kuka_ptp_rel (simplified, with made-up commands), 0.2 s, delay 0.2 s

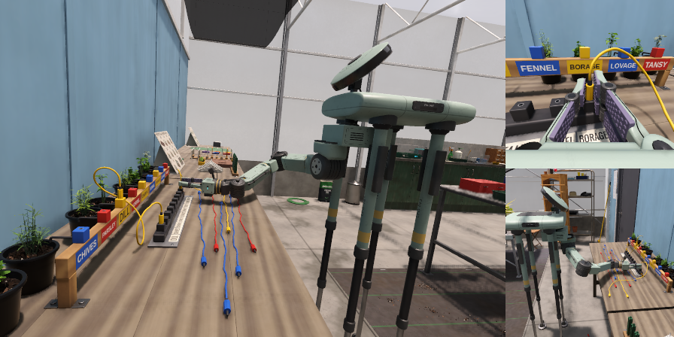R joints 76 87 -111 124 -23 -62 -74, 827 -141 898, 98 -19 0, -19 -98 2, 12. Torso joints 615. Base. Camera 682 1023 1174, -14 -98 -16, -99 13 8

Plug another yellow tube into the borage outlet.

PTP_REL {A1 0.19, A2 0.69, A3 0.71, A4 0.54, A5 0.95, A6 -0.07, A7 -0.27}
GRIP(0.0)
